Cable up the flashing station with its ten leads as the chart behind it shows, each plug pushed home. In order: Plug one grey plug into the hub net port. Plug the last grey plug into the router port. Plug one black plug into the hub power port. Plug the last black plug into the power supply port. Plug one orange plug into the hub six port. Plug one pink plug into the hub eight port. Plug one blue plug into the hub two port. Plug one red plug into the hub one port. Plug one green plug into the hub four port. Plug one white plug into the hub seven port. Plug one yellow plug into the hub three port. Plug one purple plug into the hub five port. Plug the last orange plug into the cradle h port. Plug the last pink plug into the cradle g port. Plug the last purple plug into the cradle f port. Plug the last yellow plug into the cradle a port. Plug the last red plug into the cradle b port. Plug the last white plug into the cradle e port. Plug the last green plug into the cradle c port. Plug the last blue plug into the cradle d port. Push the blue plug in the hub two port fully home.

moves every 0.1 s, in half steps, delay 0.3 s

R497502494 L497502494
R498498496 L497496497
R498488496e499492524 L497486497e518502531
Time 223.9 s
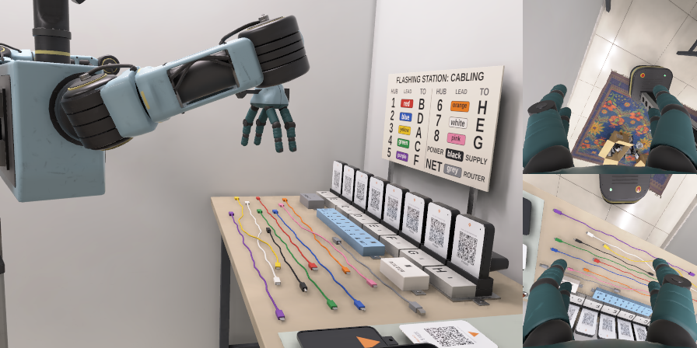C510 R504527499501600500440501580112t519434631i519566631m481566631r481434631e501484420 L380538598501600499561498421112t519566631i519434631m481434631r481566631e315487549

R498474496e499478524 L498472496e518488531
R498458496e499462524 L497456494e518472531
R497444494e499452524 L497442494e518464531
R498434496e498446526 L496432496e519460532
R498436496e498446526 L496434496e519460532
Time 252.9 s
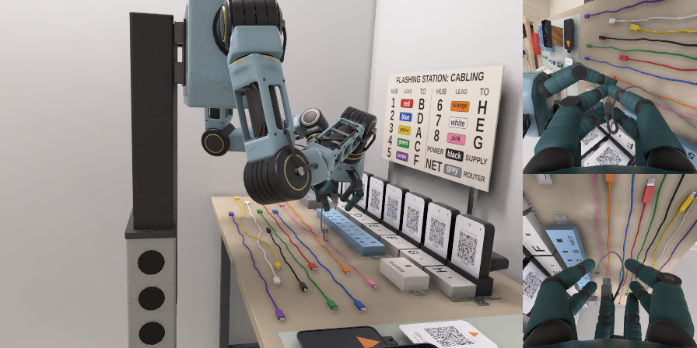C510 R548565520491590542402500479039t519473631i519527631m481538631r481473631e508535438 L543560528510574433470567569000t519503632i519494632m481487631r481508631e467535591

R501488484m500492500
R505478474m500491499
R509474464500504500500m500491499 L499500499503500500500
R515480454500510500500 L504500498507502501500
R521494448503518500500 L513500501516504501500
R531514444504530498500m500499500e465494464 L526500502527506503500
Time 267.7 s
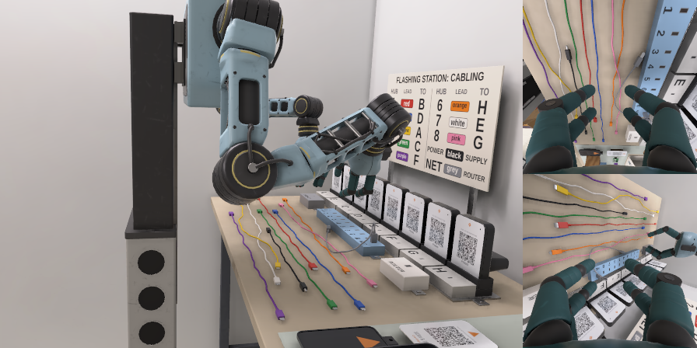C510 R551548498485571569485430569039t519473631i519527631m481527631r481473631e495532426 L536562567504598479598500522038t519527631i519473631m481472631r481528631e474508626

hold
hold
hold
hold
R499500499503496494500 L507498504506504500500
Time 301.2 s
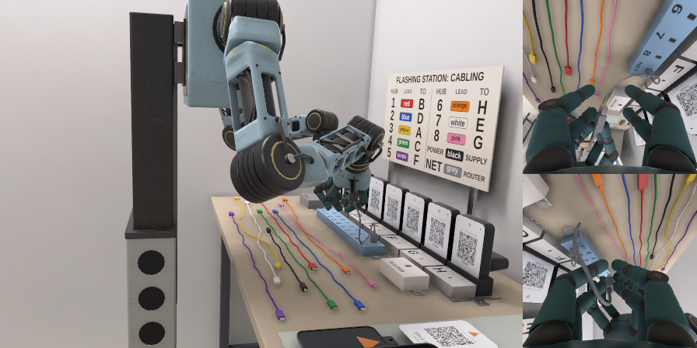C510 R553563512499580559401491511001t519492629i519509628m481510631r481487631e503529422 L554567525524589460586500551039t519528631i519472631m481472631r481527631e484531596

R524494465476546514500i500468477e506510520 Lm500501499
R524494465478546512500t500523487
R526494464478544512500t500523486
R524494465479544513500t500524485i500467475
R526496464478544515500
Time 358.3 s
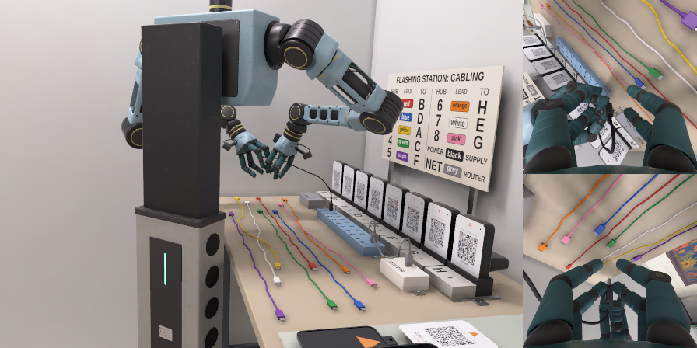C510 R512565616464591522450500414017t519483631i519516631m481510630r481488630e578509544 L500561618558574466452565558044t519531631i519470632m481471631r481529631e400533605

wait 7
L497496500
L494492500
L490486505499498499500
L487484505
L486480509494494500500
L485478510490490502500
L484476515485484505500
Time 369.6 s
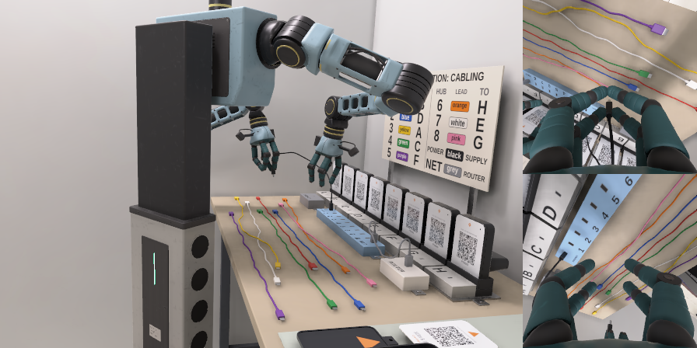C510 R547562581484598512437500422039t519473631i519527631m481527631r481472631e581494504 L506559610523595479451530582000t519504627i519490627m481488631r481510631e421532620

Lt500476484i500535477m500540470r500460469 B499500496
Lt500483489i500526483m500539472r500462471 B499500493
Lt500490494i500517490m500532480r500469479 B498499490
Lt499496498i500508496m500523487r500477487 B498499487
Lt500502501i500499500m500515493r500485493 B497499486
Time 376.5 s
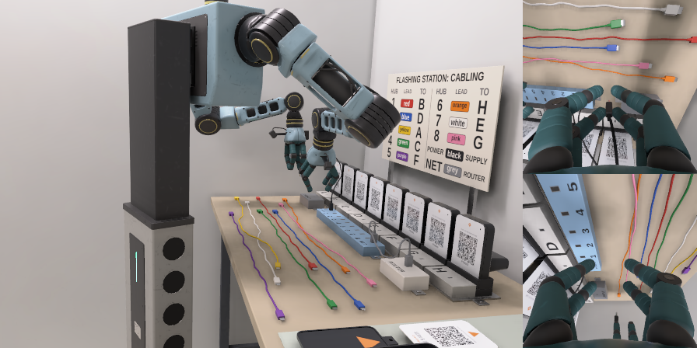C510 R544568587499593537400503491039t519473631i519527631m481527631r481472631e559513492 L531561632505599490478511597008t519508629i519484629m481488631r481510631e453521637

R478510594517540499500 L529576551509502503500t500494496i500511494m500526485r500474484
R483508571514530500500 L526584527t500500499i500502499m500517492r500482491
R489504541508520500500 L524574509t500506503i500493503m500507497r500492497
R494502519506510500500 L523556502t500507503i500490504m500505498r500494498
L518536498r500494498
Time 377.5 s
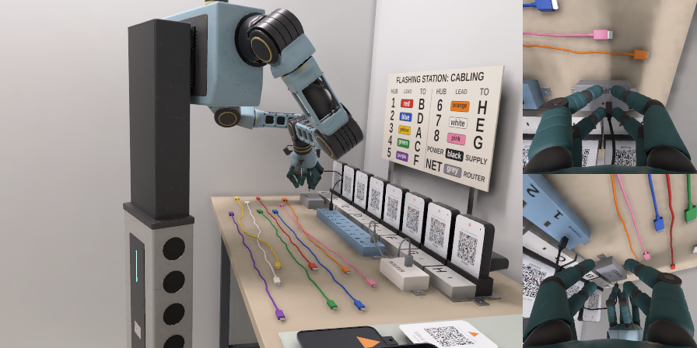C510 R539572617516587547405500532039t519473631i519527631m481527631r481472631e546523516 L542579656500600499480501598007t519507629i519484629m481488631r481510631e469515637

Lt500497499i500507497m500522489r500478488
Lt500503501i500497501m500513494r500487494
Lt500508504i500490504m500505499r500495498
Lt500507503m500505498
Lt500499500i500501500m500512495r500487494
Lt500486492i500521490m500528484r500472484
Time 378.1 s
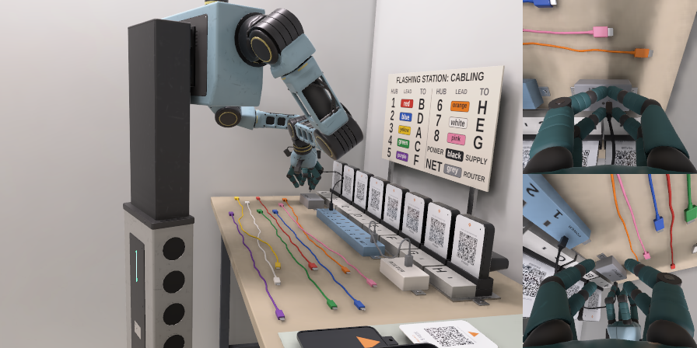C510 R539572617516587548405500532039t519473631i519527631m481527631r481472631e546523516 L543580655500600500480500598000t519504627i519489627m481488631r481510631e469515636

R501498496 L498496496t500476484i500535477m500540471r500461470
Lm500540470r500460469
Lt500487492i500520487m500534478r500466477
Lt500494497i500511494m500526486r500474485
Lt500500501i500502499m500517492r500483492
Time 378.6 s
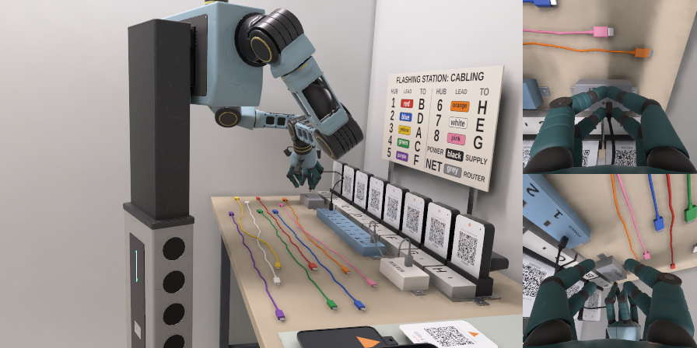C510 R539571617516587548405500532039t519473631i519527631m481527631r481472631e546523516 L543580655500600500480500598000t519501626i519492626m481489631r481509631e469515636

Lt500506503i500493503m500508497r500492497
Lt500507503i500490503m500505498r500495498
L499498499i500492503
Lt500492496i500512494m500522489r500478488
Lt500480488i500530483m500535477r500464476
Lt500477485i500534477m500540470r500460469
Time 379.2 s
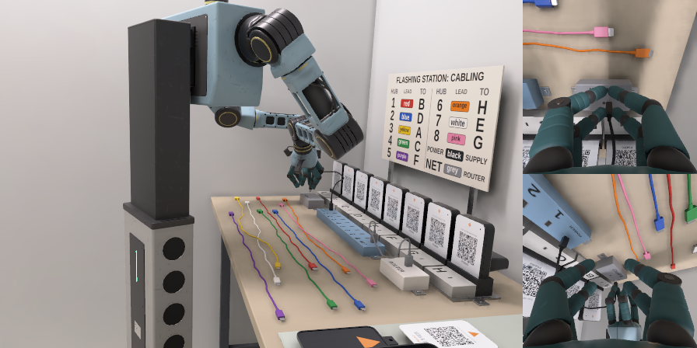C510 R539571617516587548405500532039t519473631i519527631m481527631r481472631e546523515 L543580655500600500480500598003t519506628i519487628m481488631r481510632e469515636

Lt500485490i500523485m500536475r500464474
Lt500491495i500514492m500529483r500471482
Lt500497499i500505498m500521490r500479489
Lt500503502i500496502m500512495r500488495
Lt500508504i500490504m500505498r500495498
Lt500507503
Lt500498499i500502499m500514494r500486493
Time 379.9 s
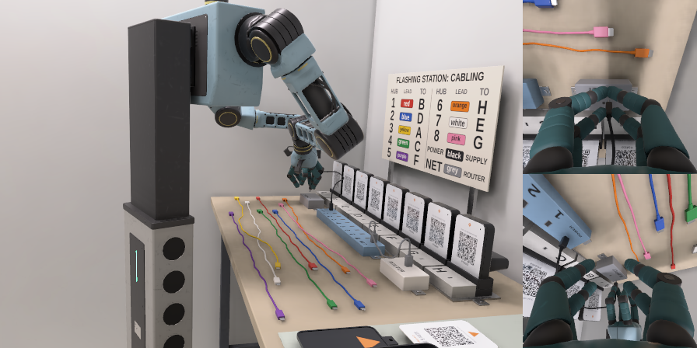C510 R539571617516587548405500532039t519473631i519527631m481527631r481472631e546523515 L543580655500600500480500598000t519502627i519491626m481488631r481509631e469515636

Lt500484491i500522488m500529483r500471482
Lt500475484i500536476m500541470r500460469
Lt500481487i500529480
Lt500488492i500520488m500534478r500467477
Lt500494497i500511494m500526486r500474485
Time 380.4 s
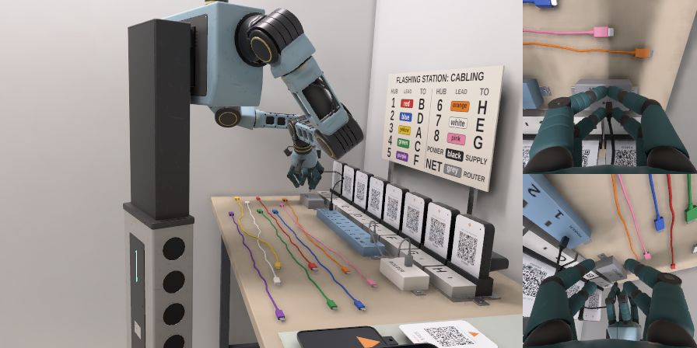C510 R539571617516587548405500532039t519473631i519527631m481527631r481472631e546523515 L543580655500600500480500598000t519502626i519491626m481488631r481509631e469515636

Lt500500501i500502499m500517492r500483492
Lt500506503i500493503m500508497r500492497
Lt500507503i500490504m500505498r500495498
Lr500494498
Lt500494497i500509496m500519491r500481490
Lt500482490i500527485m500533480r500467479
Lt500476484i500535476m500540470r500460469
Lt500484489i500525483m500538473r500462472
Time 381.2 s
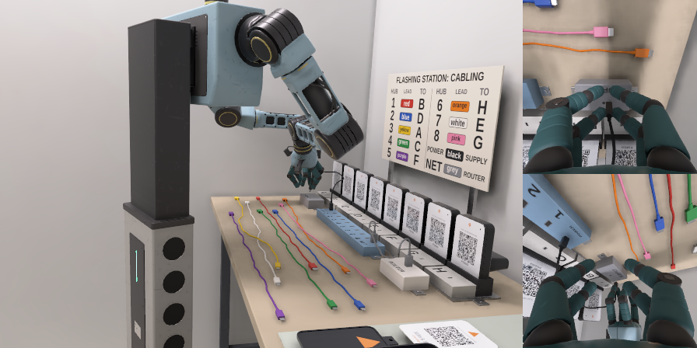C510 R539571617516587548405500532039t519473631i519527631m481527631r481472631e546523515 L543580655500600500480500598008t519508629i519483629m481488631r481511631e469515636

Lt500490494i500516491m500531481r500469481
Lt500496499i500507497m500522489r500477488
Lt500503502i500498501m500513494r500486494
Lt500508504i500490504m500505498r500495498
Lt500507503
Lt500501500i500498501m500511496r500489495
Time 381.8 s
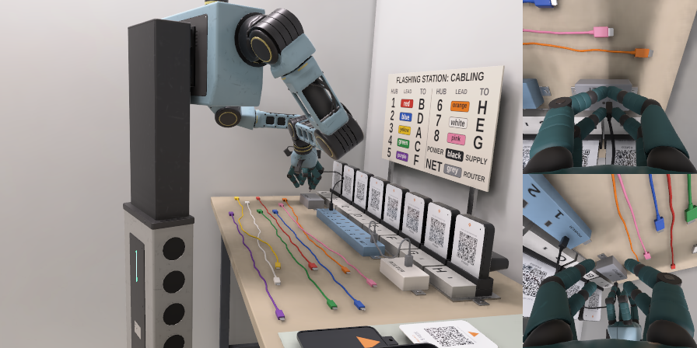C510 R539571617516587548405500532039t519473631i519527631m481527631r481472631e546523515 L543580655500600500480500598000t519502627i519491626m481489631r481510631e469515636

Lt500486493i500519491m500527486r500473485
Lt500476485i500534479m500539473r500461472
Lt500479486i500531478m500540470r500460469
Lt500487491i500521486m500534477r500466476
Lt500493496i500513493m500527485r500473484
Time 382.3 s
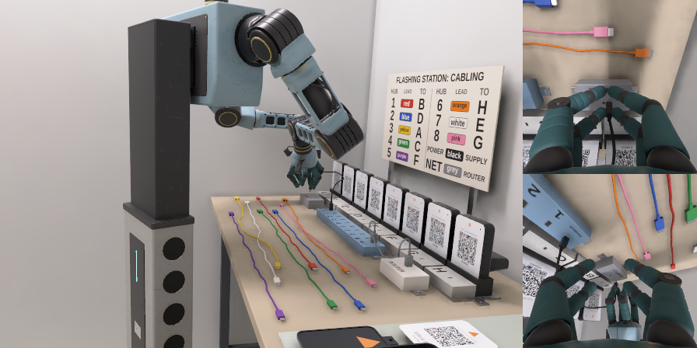C510 R539571617516587548405500532039t519473631i519527631m481527631r481472631e546523515 L543580655500600500480500598000t519502627i519491626m481489631r481510631e469515636

Lt500499500i500504499m500518492r500482491
Lt500505503i500494503m500509497r500491497
Lt500507503i500490503m500505498r500495498
Lr500494498
Lt500497499i500504498m500514494r500485493
Lt500484492i500523489m500529483r500470482
Lt500475484i500536477m500541470r500460469
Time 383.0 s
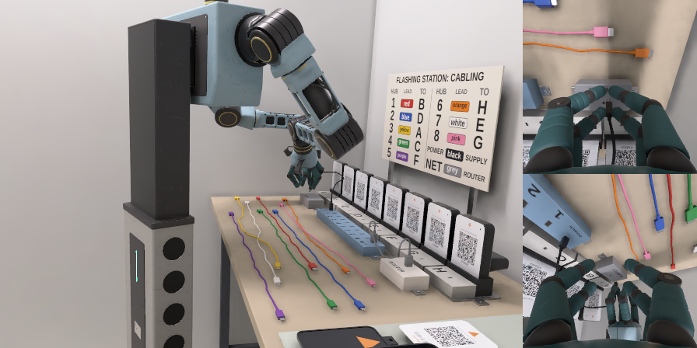C510 R539571617516587548405500532039t519473631i519527631m481527631r481472631e546523515 L543580655500600500480500598005t519507629i519485629m481488632r481511632e469515636

Lt500481487i500528481m500539471r500461470
Lt500488493i500519489m500532480r500468479
Lt500495497i500510495m500524487r500476486
Lt500501500i500501499m500515493r500484492
Lt500507503i500491503m500506498r500494498
Lt500507503i500490503m500505498r500495498
Li500492503r500494498
Lt500493497i500510496m500519491r500481490
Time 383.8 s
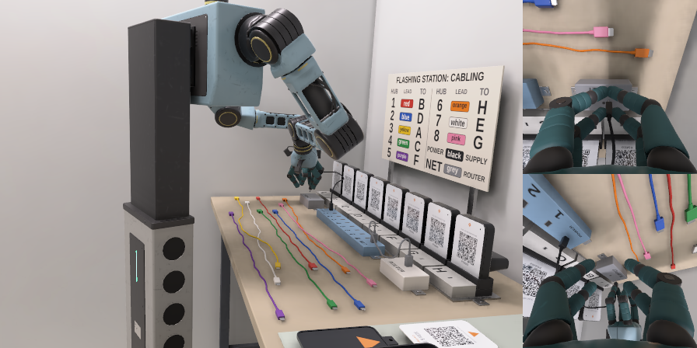C510 R539571617516587548405500532039t519473631i519527631m481527631r481472631e546523515 L543580655500600500480500598000t519503627i519491626m481488631r481510631e469515636

Lt500481489i500527485m500533479r500467478
L500500497501500499500t500475484i500535477m500540470r500460469
L501500496501500496500t500483489i500525483m500538473r500462472
L503502494503500494500t500490494i500516491m500531481r500469480
L504504493503500491500t500496498i500507497m500523489r500478488
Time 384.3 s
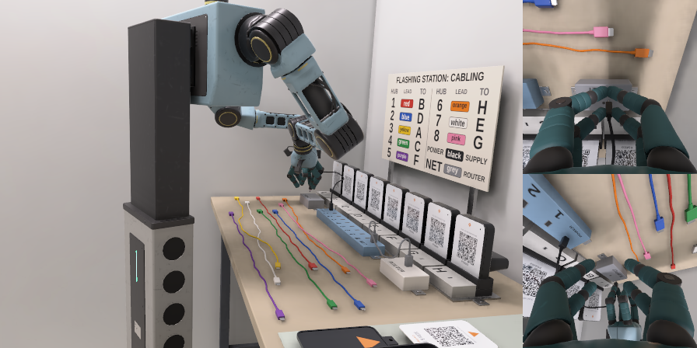C510 R539571617516587548405500532039t519473631i519527631m481527631r481472631e546523515 L543580655500600500480500598000t519502626i519492626m481489631r481509631e469515636

L505506491504500490500t500502501i500498501m500514494r500486494
L507506490504500490500t500507504i500490504m500505498r500495498
L508504491505500489500t500507503
L508504491505500489500t500501501i500498501m500511496r500489495
L507506493504500490500t500487493i500519491m500527486r500473485
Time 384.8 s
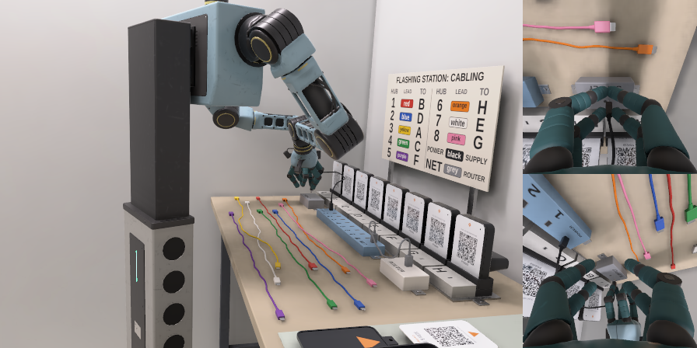C510 R539571617516587548405500532039t519473631i519527631m481527631r481472631e546523515 L544581655505600502480499598000t519503627i519490626m481488631r481510631e467516636

L507508493504500490500t500477485i500534479m500539473r500462472
L504510493t500479486i500531479m500540470r500460469
L501510496t500486492i500521487m500534477r500466476
L500510497500500497500t500493496i500513493m500526485r500473484
L500510497t500499500i500504499m500518492r500481491
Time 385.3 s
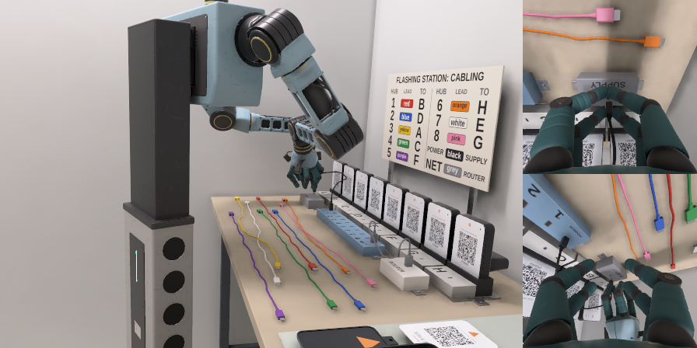C510 R539571617516587548405500532039t519473631i519527631m481527631r481472631e546523515 L546582653512599504480498598000t519501626i519492626m481489631r481510631e465518636

L499510499t500505502i500494502m500508496r500491496
L499508499t500507503i500490503m500505498r500494498
hold
Lt500494497i500508496m500519491r500481490
Lt500481490i500527486m500533480r500467479
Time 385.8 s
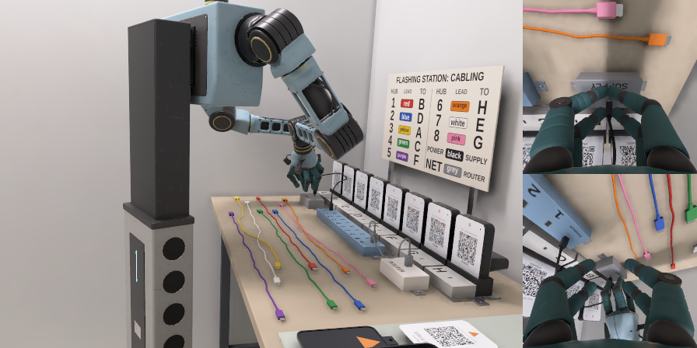C510 R539571617516587548405500532039t519473631i519527631m481527631r481472631e546523515 L546585653513599505480498598000t519505628i519489627m481488631r481510631e464519635

Lt500476484i500535477m500540470r500460469
Lt500484489i500525483m500538473r500463472
Lt500490494i500517490m500531481r500470480
Lt500496498i500508496m500523489r500478488
Lt500503502i500498501m500514495r500487494
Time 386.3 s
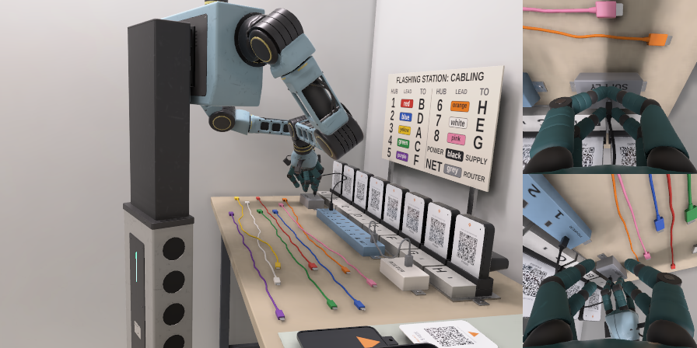C510 R539571617516587548405500532039t519473631i519527631m481527631r481472631e546523515 L546585653514599505480498598000t519501626i519491626m481489631r481509631e465519635

Lt500508504i500490504m500505499r500495499
Lt500491493i500505499m500509497r500491495
Lt500488491i500511492m500515493r500487493
Lt500487492i500512493
Li500512493r500487494
Lt500492496i500513493m500514494
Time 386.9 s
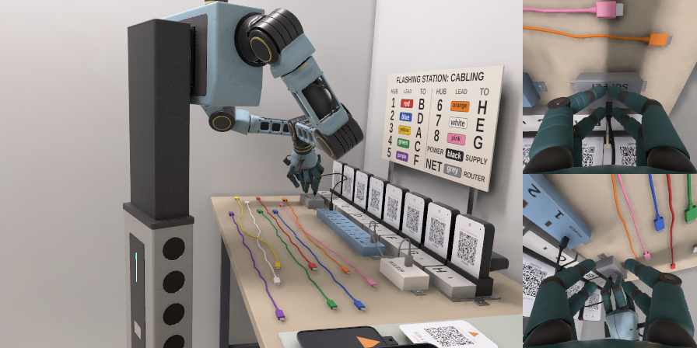C510 R539571616516587548405500532039t519473631i519527631m481527631r481472631e546523515 L546585653514599505480498598000t519501626i519488628m481487631r481510631e465519635

Lt500492496r500486494
hold
Lt500493496i500512493
Lt500494496i500511493
Lt500495496
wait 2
Lt500510508i500494506m500499501r500501501
hold
L498502496m500499500r500501500
Lt500500502i500500502
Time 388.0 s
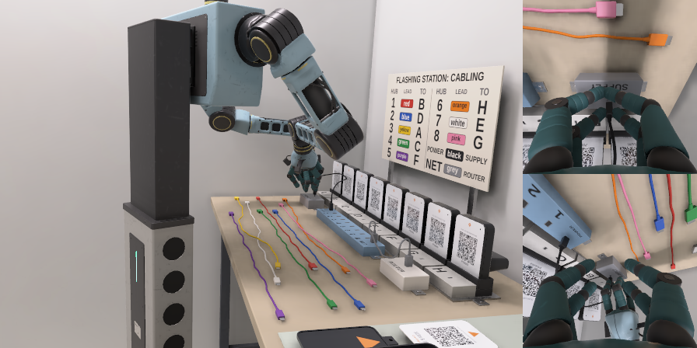C510 R539571616516587548405500532039t519473631i519527631m481527631r481472631e546523515 L546585653514599505480498598000t519499623i519488625m481488631r481510631e465519635

Li500503500
Lt500497500i500505500m500501500
L499498499i500505500
Lt500499500i500505500
Lt500499500i500505500
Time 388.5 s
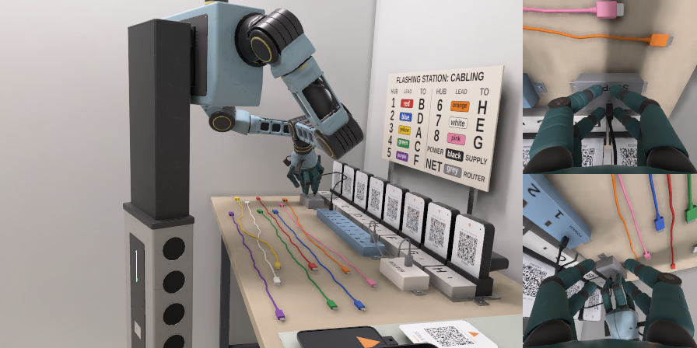C510 R539571617516587548405500532039t519473631i519527631m481527631r481472631e546523515 L546586653513599504480498598006t519506631i519484631m481487631r481512631e465519635

Li500505500
Li500505500
Li500505500
Lt500496498i500505498m500506498r500495498
Li500505497r500494498
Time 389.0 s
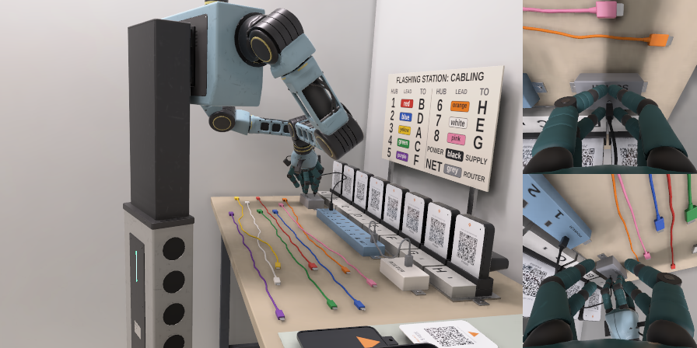C510 R539571617516587548405500532039t519473631i519527631m481527631r481472631e546523515 L546586653513599504480498598000t519505631i519490631m481487632r481513631e465519635

Lt500495498i500505497m500507498
Lm500506498
hold
hold
Lt500497499i500505498m500505498
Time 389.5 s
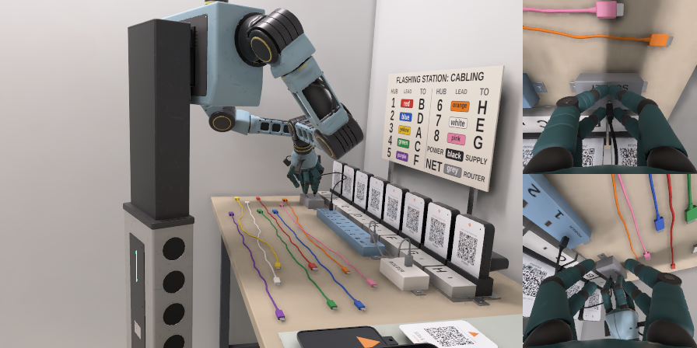C510 R539571617516587548405500532039t519473631i519527631m481527631r481472631e546523515 L546586653513599505480498598000t519504631i519492631m481488631r481512631e465519635

Lt500502499i500502499m500503499r500497499
Lt500507500i500498500m500501500r500499500
Lt500508500i500496500m500500499
Lt500505500i500497500m500500499r500499500
hold
Lm500501500
hold
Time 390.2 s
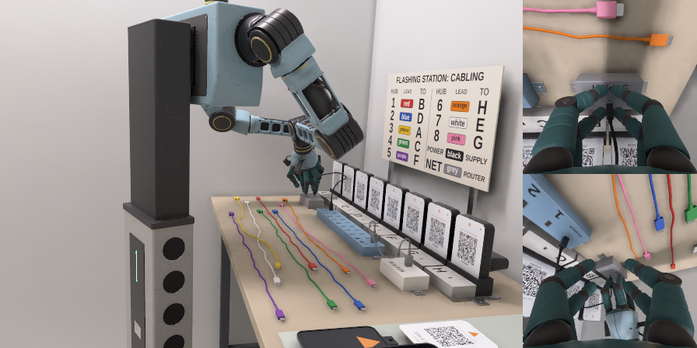C510 R539571617516587548405500532039t519473631i519527631m481527631r481472631e546523515 L546586653513599505480498598005t519511631i519489631m481488631r481513631e465519635

Lm500502500r500498499
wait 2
Lt500496500i500505500m500501500r500499500
hold
Lt500496500i500505500
Lt500495500i500505500
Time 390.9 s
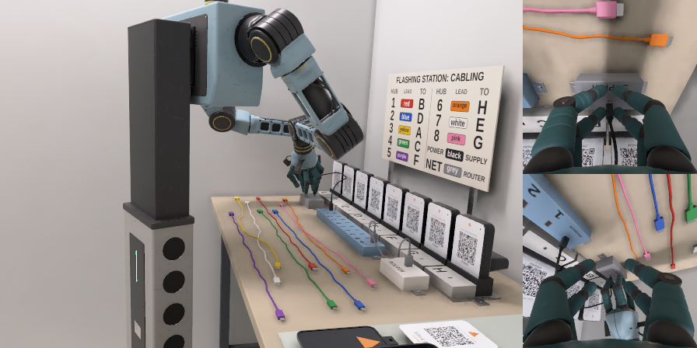C510 R539571617516587548405500532039t519473631i519527631m481527631r481472631e546523515 L546586653513599505480498598007t519511631i519489631m481487631r481512631e465519635

Lt500497498i500505497m500507497r500493497
Lt500489494i500517490m500520490r500480490
Lt500495497i500510495m500513495r500487495
L500500497t500500499i500503498m500505498r500495498
Li500502499
L499500499501502501500i500502499
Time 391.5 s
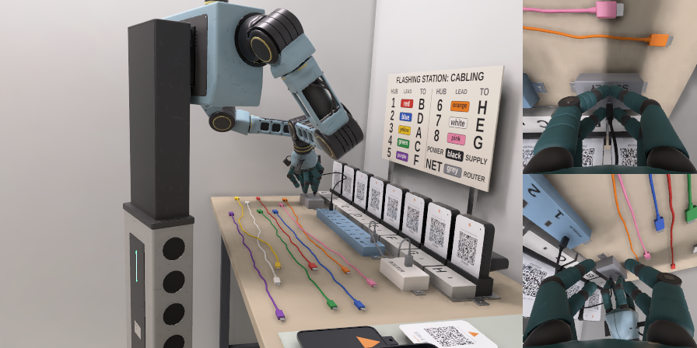C510 R539571617516587548405500532039t519473631i519527631m481527631r481472631e546523515 L546586653513599505480498598000t519506630i519495630m481489631r481511631e465519635

Lt500499500
L497500497
L498500496500500500500
hold
L499500499t500498499i500503499
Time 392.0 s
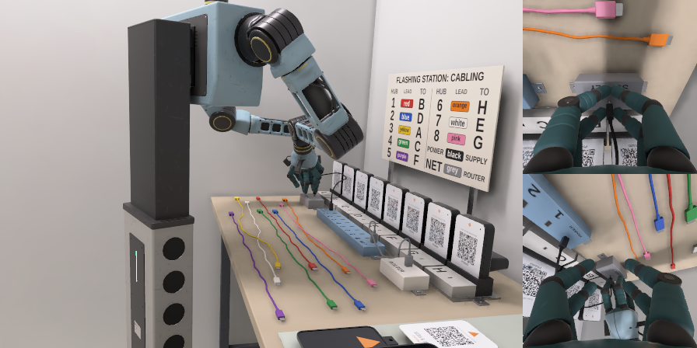C510 R539571617516587548405500532039t519473631i519527631m481527631r481472631e546523515 L546586653513599505480498598000t519508630i519494630m481489631r481512631e465519635

hold
hold
hold
hold
hold
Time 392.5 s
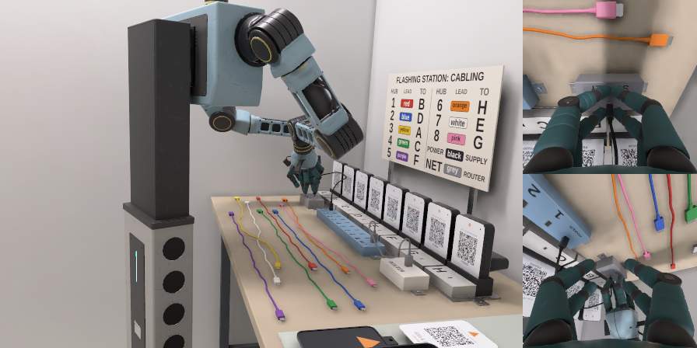C510 R539571617516587548405500532039t519473631i519527631m481527631r481472631e546523515 L546586653513599505480498598000t519507630i519494630m481489631r481512631e465519635

hold
L499500499500498500500
hold
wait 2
Lt500486493i500510494m500514493r500485493
Lt500482490m500515493
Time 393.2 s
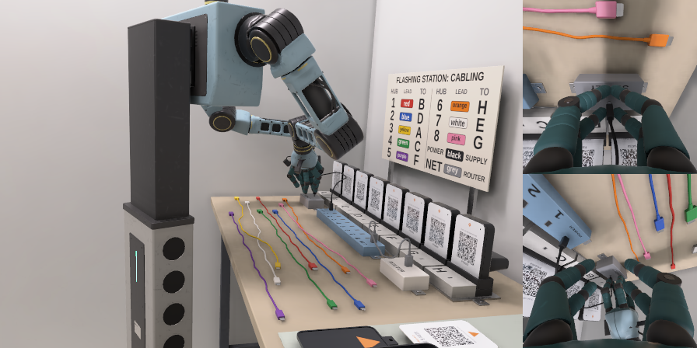C510 R539571617516587548405500532039t519473631i519527631m481527631r481472631e546523515 L546586653513599505479498598000t519507630i519494630m481489631r481512631e465519635

Li500511494
hold
Li500514493
hold
Lm500514494
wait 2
Lt500502504i500503501m500498501r500501501
Lt500503504i500502501
hold
L500500497500502500500t500501499i500502498m500503499r500497499
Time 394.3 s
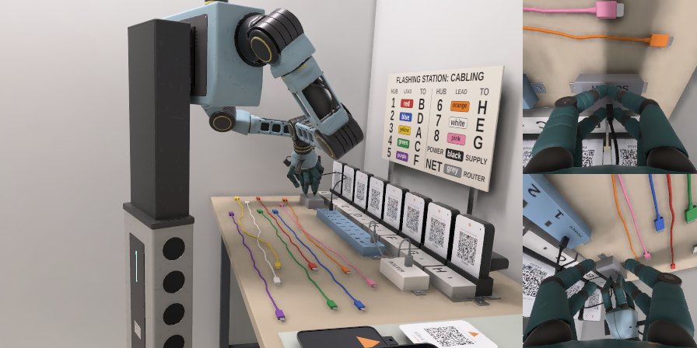C510 R539571617516587548405500532039t519473631i519527631m481527631r481472631e546523515 L546586653513599505479498598000t519502628i519491630m481489630r481511631e465519635

Lt500494496i500511494m500512495r500488495
Lt500484490i500525484m500526486r500473485
Lt500482488i500528481m500530482r500470481
Lt500489493i500519489m500521489r500479489
Lt500496498i500509496m500511495r500489495
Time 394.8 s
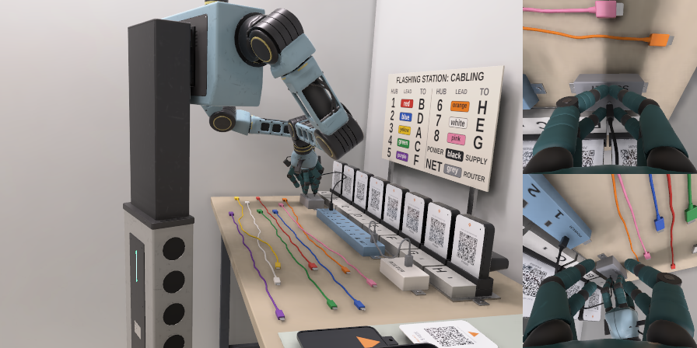C510 R539571617516587548405500532039t519473631i519527631m481527631r481472631e546523515 L546586653513599505480498598000t519504630i519493630m481489631r481512631e465519635

Lt500502501i500501500m500504499r500496499
hold
Lt500501500i500501499
hold
hold
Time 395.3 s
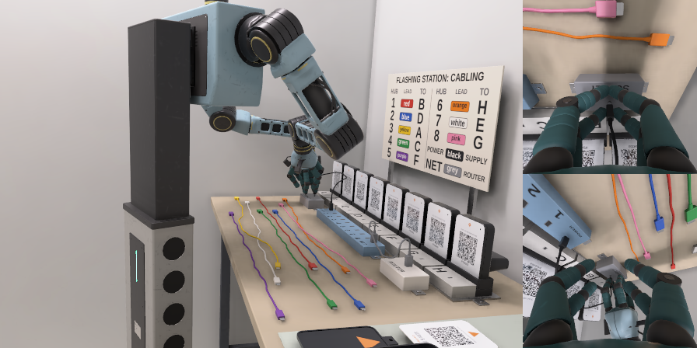C510 R539571617516587548405500532039t519473631i519527631m481527631r481472631e546523515 L546586653513599505480498598000t519505630i519492630m481489631r481512631e465519635

L499496499t500488494i500517490m500521489r500479489
L499494499t500479486i500530478m500534477r500465477
L499488499t500478485i500532475m500536474r500463474
L499484499t500485491i500523484m500528483r500471482
L496482499501498499500t500492495i500515491m500520489r500479489
L494482500t500499499i500505497m500511495r500489495
L490482502t500504502i500497501m500503499r500496499
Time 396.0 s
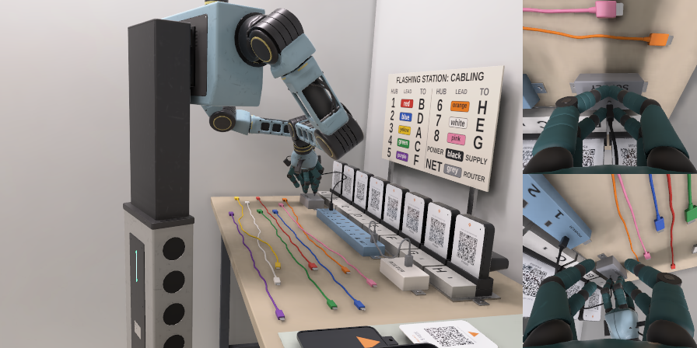C510 R539571617516587548405500532039t519473631i519527631m481527631r481472631e546523515 L546586653513599505480498598000t519503628i519494629m481490630r481510631e465519635

L486482506
L483484509t500502501
L480486509t500496498i500507497m500511496r500488495
L485490508t500484491i500523486m500527485r500473484
L489492503t500476484i500534474m500538473r500462472
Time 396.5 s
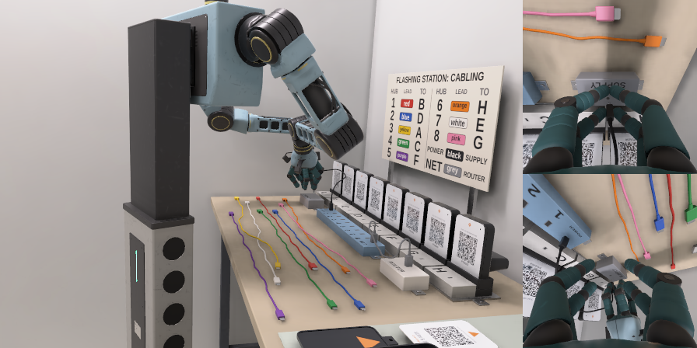C510 R539571617516587548405500532039t519473631i519527631m481527631r481472631e546523515 L545582654514599505479498598000t519507630i519492629m481488631r481512631e463519636

Lt500480486i500529477m500536474r500464474
L497500500t500487492i500521486m500528483r500471483
Lt500493496i500513492m500520489r500480489
Lt500499499i500503498m500511495r500489495
Lt500504502i500495502m500503499r500496499
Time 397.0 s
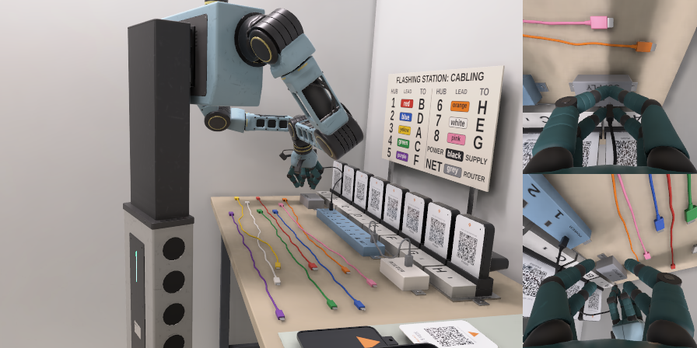C510 R539571617516587548405500532039t519473631i519527631m481527631r481472631e546523515 L543580655514599505479498598000t519504628i519495628m481490630r481510631e460519638

hold
Lt500503501
Lt500491495i500514492m500519490r500480490
Lt500480488i500529480m500533479r500467478
Lt500476484i500533473m500539471r500461470
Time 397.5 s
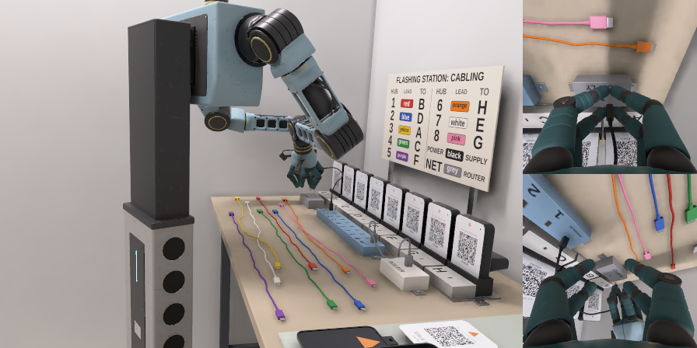C510 R539571617516587548405500532039t519473631i519527631m481527631r481472631e546523515 L543581656514599505479498598000t519508629i519491629m481488631r481512631e460519638

Lt500484491i500524484m500532480r500468480
Lt500491495i500515491m500524487r500476487
Lt500497499i500506497m500515493r500485493
Lt500503502i500497502m500505498r500495498
Lt500505502i500495502m500504498r500496498
Lm500504499
